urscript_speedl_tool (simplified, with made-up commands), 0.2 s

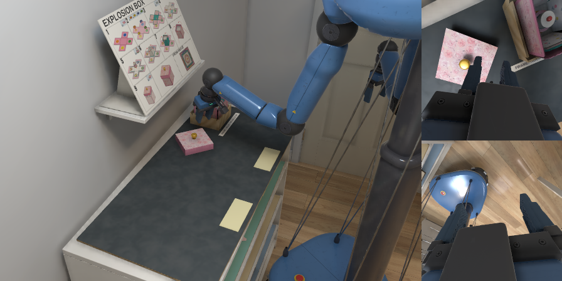R 741 915 1644, 0 100 0, 84 0 54, 94. L -21 898 1430, -16 94 31, 84 -4 54, 35. Base. Camera 1881, 1 58 82, 100 -1 0

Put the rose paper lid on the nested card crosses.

right: speedl(in_tool([0.000, 0.000, 0.000, 0.00, 0.00, 0.00]), a=5)
right: rq_move(0)
left: speedl(in_tool([-0.065, -0.160, 0.051, -0.08, 0.28, 0.51]), a=5)
left: rq_move(160)
set_base([0.000, 0.000, 0.00])
